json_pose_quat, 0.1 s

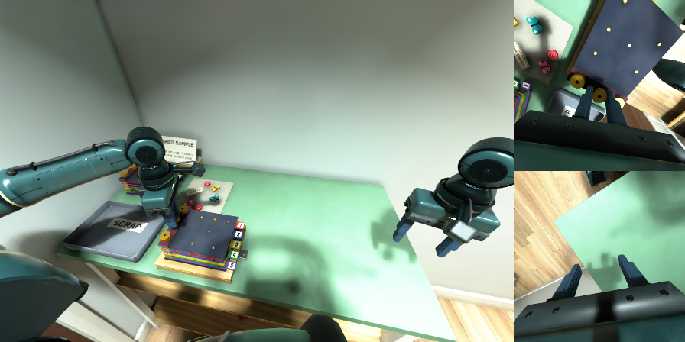R 434 -240 938, 1 0 -100, 16 99 0, 68. L 357 318 914, -1 0 -100, -92 -40 1, 24. Base. Camera 112 25 1310, 76 22 -61, 28 -96 0
{"right": {"position": [0.434, -0.240, 0.938], "rotation": [0.003, 0.082, 0.997, -0.001], "gripper": 0.068}, "left": {"position": [0.357, 0.318, 0.914], "rotation": [0.002, 0.837, -0.547, -0.006], "gripper": 0.024}, "base": [0.000, 0.000, 0.000]}

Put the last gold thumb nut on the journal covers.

{"left": {"position": [0.357, 0.318, 0.908], "rotation": [0.003, 0.837, -0.547, -0.005], "gripper": 0.020}}
